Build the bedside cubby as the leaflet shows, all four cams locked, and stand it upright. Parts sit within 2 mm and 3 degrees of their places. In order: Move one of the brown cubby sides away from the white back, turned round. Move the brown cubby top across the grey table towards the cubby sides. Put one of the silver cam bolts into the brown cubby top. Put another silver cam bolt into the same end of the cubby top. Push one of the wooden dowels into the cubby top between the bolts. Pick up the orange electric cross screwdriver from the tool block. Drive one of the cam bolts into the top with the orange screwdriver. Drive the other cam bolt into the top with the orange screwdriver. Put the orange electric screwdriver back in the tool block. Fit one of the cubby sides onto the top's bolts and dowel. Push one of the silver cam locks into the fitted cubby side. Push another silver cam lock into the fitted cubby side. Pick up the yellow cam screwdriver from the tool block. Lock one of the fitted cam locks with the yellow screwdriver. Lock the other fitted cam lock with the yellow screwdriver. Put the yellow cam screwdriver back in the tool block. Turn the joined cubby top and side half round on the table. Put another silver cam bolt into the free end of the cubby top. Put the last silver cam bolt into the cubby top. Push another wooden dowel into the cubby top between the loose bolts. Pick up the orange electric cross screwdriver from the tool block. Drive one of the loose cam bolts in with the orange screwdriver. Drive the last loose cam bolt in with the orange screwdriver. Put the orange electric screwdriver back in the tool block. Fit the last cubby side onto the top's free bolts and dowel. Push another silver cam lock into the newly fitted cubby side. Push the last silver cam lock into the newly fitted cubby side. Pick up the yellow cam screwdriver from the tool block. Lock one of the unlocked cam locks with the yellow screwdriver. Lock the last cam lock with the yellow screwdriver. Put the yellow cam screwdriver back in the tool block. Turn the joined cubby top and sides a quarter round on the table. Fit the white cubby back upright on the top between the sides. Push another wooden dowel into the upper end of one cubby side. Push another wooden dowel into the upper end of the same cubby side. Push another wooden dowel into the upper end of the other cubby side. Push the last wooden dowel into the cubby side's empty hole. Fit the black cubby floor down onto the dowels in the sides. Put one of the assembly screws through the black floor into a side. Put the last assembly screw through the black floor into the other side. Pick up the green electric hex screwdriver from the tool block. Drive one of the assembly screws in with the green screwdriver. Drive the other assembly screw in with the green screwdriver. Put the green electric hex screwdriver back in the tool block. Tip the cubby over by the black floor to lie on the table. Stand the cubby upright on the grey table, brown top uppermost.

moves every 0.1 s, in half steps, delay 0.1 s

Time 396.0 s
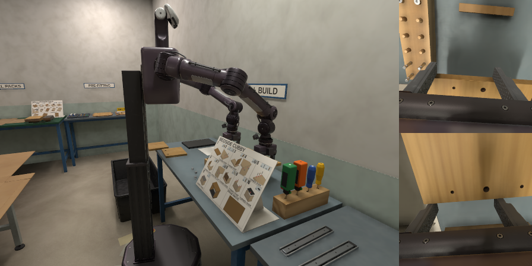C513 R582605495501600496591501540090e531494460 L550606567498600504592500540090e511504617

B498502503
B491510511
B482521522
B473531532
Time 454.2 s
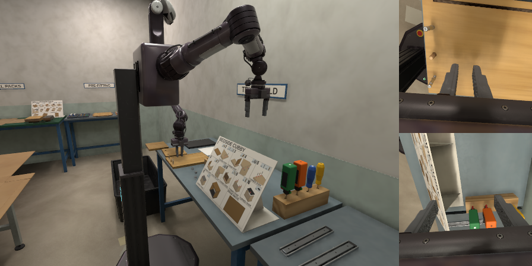C513 R566535491499600499591501541090e529451426 L465621588498600501591501541022e429506639

hold
hold
hold
hold
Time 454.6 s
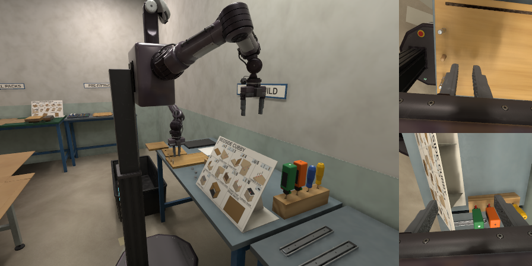C513 R561533489501600500591499541090e528451426 L460621587499600502591500541022e428506639

hold
hold
hold
R501504492500508500480 L504480506
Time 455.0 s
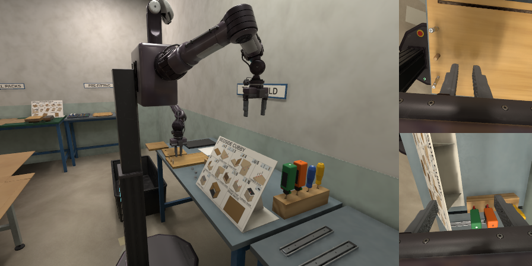C513 R563534490500600500591500541090e528451426 L462621588499600502591501541022e429506639

R516514487500518500500 L521458517
R526526478500526500500 L534436527
R532530470500532500500 L539422531
R533530466500536500500 L540414534500500500500
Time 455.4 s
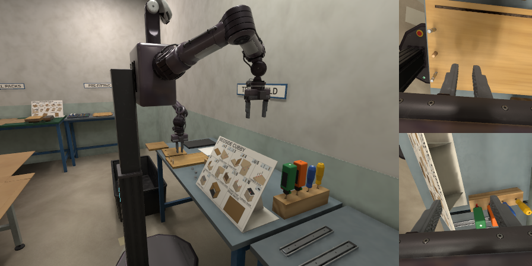C513 R566537487500600500596500529070e528453426 L466612591499600501591500541022e427501641

R531530467500538500500 L539412533
R531530467501538498500 L539412533
R530530469501536498500 L540412535
R530530469500536500500 L541412536498500499500e507462505
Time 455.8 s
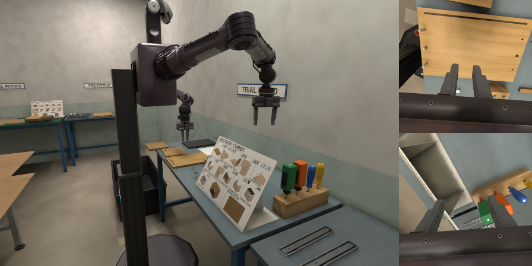C513 R574544480500600500600500501070e529457424 L475593599499600501591500541022e425493643

R532530468498536499500 L542414534
R534532469499536497500 L540414534e511466504
R532532470501538498500 L539412533e520452504
R530530469500538500500 L540412534e522442505
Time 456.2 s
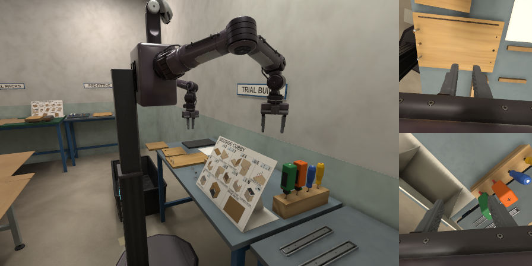C513 R582551473500600499596500473070e530460424 L485574606500600500591500541022e426485644

R531528467500536500500e513508516 L540412534e522442500
R532530468501536498500e513508516 L540412535e520442497
R534530470501536498500e514520514 L541412536e524434495
R530530469500536500500e514530512 L541412536e523426490
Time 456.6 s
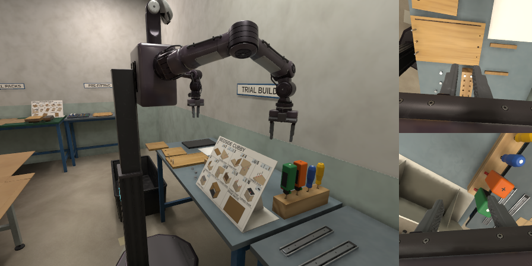C513 R589558466500600500585500447070e532463426 L494554614500600500591500541022e429472644

R530530469500536500500 L540414534e521422485
R530530469501536498500 L531430525501502498500e518436483
R532530470499536497500 L520450519e516460487
R532528470498538499500 L509472510500500500500e514480493
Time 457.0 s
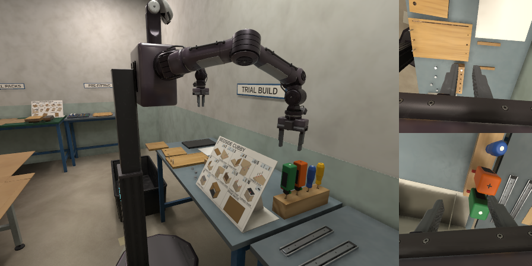C513 R598566458500600500564500423070e535469429 L504535622500600500592499540022e433455641

R529528471500536500500 L500492504e510490496
R522522477501528498500 Le507498499
R516514483501520498500
R506506491500510500500
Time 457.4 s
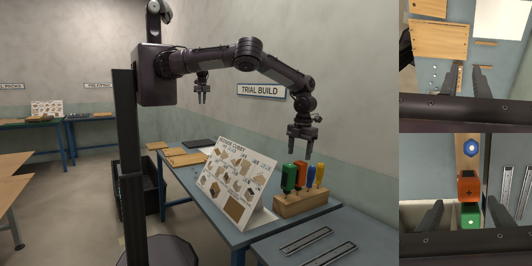C513 R604572453500600500543500410070e538473433 L505533623500600500591500541022e433454641

R499500497
hold
hold
hold
R497510501499500497500
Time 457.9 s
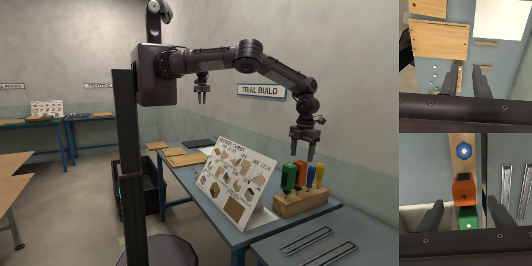C513 R605573452500600500541500409070e538474434 L504533622500600500591500540022e433454641

R499522504
R499536504e508534516
R499544502e507538520
R497550501e509532525
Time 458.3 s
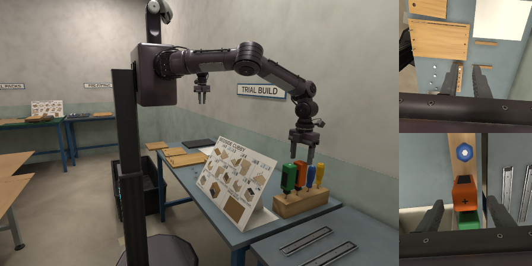C513 R606578453501600499541499409070e539477435 L504533622500600500591500540022e433454641

R499550502
R496550499
R496548500
R497538501
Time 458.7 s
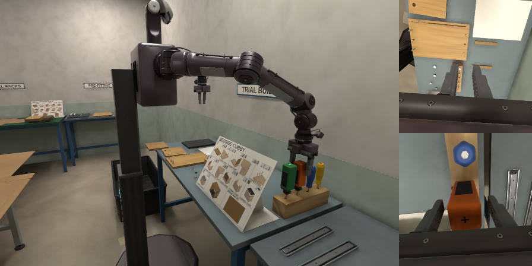C513 R606590453501600499541499409070e540484439 L504533623500600500591500540022e433454641

R497526501
R496512499
hold
hold
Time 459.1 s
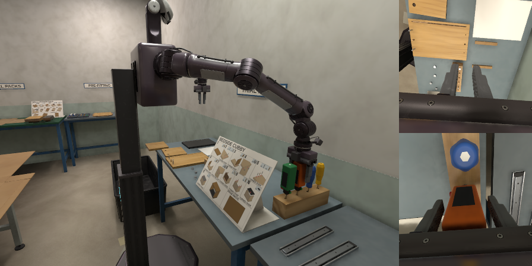C513 R606596453501600499541499409070e540488442 L504533623500600500591500540022e433454641

R496496500500500500460
R496498500500500500460
R497498501500500500460
R497498501500500500460
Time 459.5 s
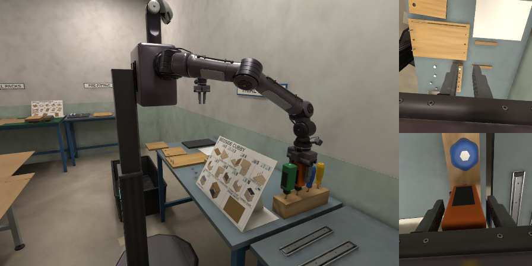C513 R606596452501600499541499409061e540488442 L504533622500600500591500541022e433454641

R496498500500500500460
R494498498498500499460
R494498498500500500490
R496498499500500500490
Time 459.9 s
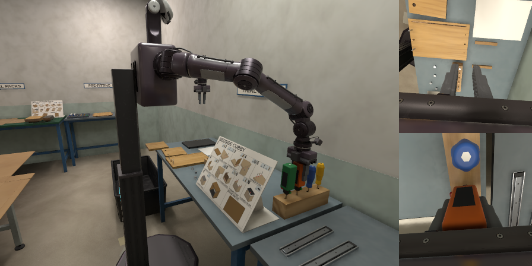C513 R606596453501600499541499409042e540488442 L504533623500600500591500540022e433454641

R496498500500500500490
hold
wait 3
R496484499
R496468499
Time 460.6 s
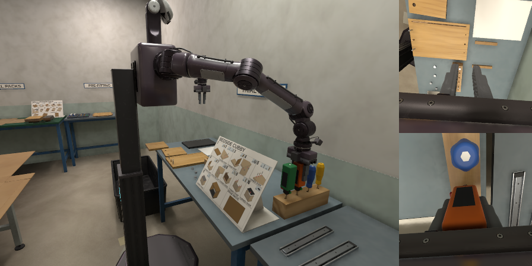C513 R606596453501600499541499409042e540488441 L504533623500600500591500540022e433454641

R496450500
R496436500
R496430500
R496434500
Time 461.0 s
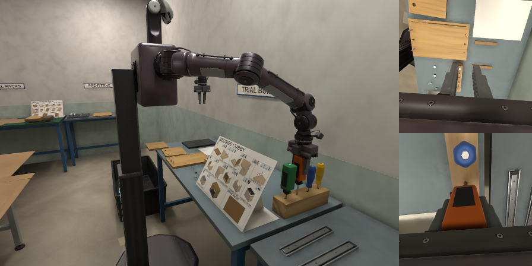C513 R606587453501600500541499409042e539483437 L505533622500600500591500540022e433454641

R496448500
R497462503e503480503
R497480501
R497490501
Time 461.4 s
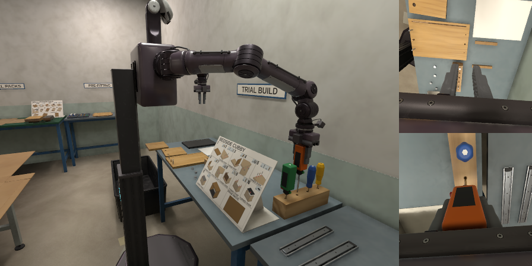C513 R605576452501600499541499409042e538477434 L504533622500600500591500540022e433454641

hold
R496496500
B500501501
B496505508
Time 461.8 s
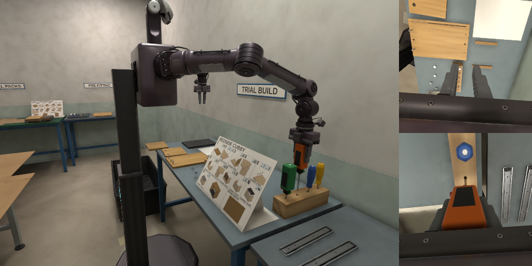C513 R606576453501600499541499409042e538476434 L504533622500600500591500540022e433454641

B488512520
B478521534
B470529547
B463535558
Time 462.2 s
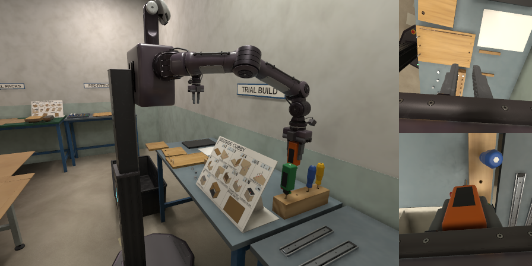C513 R602577468500600500548500412042e536476442 L489533630499600501588500547022e419455643

B458540566
B454542570
B453543571
B454541570
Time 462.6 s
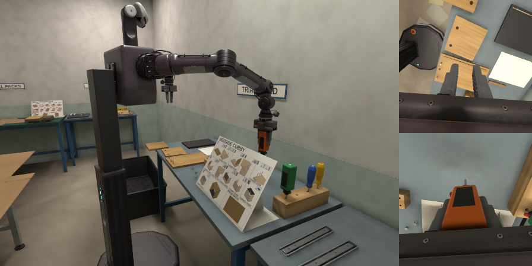C513 R580575513501600500565499424042e523476471 L436534648500600500576500564022e369455645

B458538566
B463535560
B469530550
B476523538
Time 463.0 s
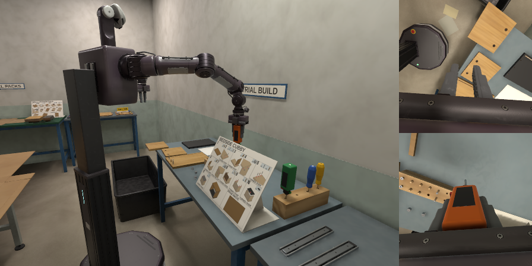C513 R553575548501600500579499438042e505476499 L385533653500600500563500578022e319454637

B485515525
B494506510
hold
hold
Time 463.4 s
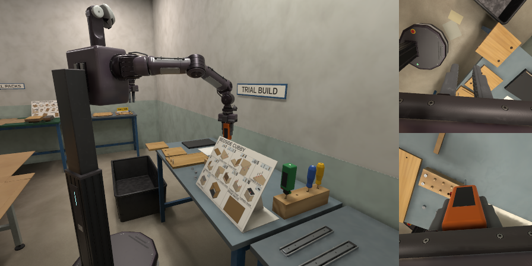C513 R543575559502600500582499443042e496477509 L369533652500600500557500582022e300454631

hold
hold
hold
hold
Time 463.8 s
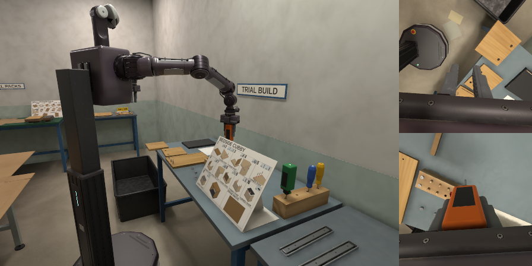C513 R545576558501600500582499443042e496476507 L371533652500600500558500582022e300455631

hold
hold
hold
R491478502500494500500
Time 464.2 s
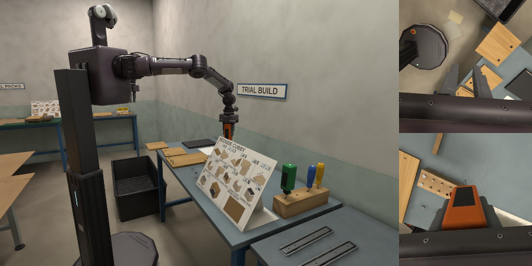C513 R544576558501600500582499443042e496476508 L370533652500600500558500582022e300454631

R474458505500488500500
R443460518500484500500
R413476528500482500500
R400488533500480500500
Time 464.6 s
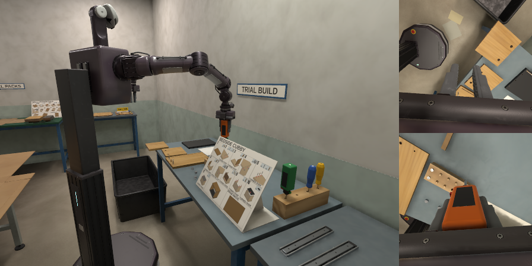C513 R537570561501600500587499451042e496473504 L371533652500600500558500582022e300454631

R399494536500480500500e500494503
R402498536500480500500e499494516
R402498536501480502500e498494521
R401498535500480503500
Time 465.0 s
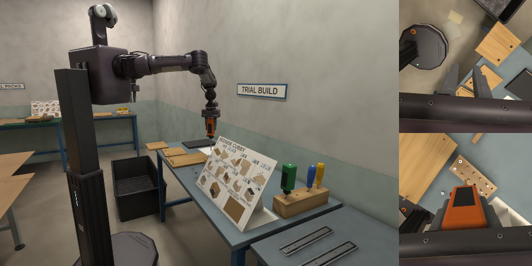C513 R512569571501600500594499467042e496471503 L371533652500600500558500582022e300454631

R400494533498480501500
R398494534500480500500
R401496535500482500500
R401498535501482502500e493496550
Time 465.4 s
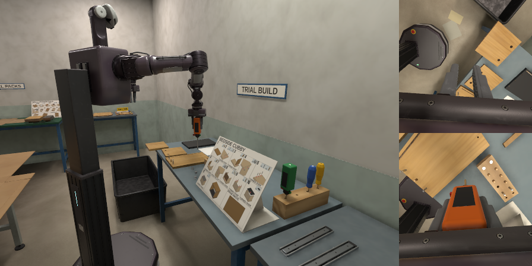C513 R493569577501600500598499480042e496472508 L370533652500600500558500582022e300454631

R403498534501480502500e489494558
R403496534500480500500
R403496534500480500500
R403496534501480502500
